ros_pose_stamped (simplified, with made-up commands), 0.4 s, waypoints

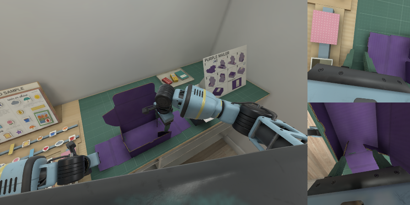R 449 -110 80, 3 1 -100, 95 32 3, 80. L 334 251 20, 42 11 -90, 24 -97 0, 29. Base. Camera 104 -12 630, 67 -11 -74, -16 -99 0
right_pose: {position: {x: 0.4485, y: -0.1100, z: 0.0803}, orientation: {x: 0.582, y: 0.813, z: 0.011, w: 0.010}}
right_gripper: {position: 0.0804}
left_pose: {position: {x: 0.3341, y: 0.2507, z: 0.0199}, orientation: {x: -0.968, y: -0.117, z: -0.222, w: 0.029}}
left_gripper: {position: 0.0289}
base: {forward: 0.0000, left: 0.0000, turn_left: 0.000}

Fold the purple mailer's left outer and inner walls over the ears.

right_pose: {position: {x: 0.4479, y: -0.1085, z: 0.0688}, orientation: {x: 0.586, y: 0.810, z: 0.020, w: 0.013}}
right_gripper: {position: 0.0797}
left_pose: {position: {x: 0.3302, y: 0.2443, z: 0.0196}, orientation: {x: -0.950, y: -0.203, z: -0.237, w: 0.018}}
left_gripper: {position: 0.0303}
base: {forward: -0.0001, left: -0.0001, turn_left: 0.000}
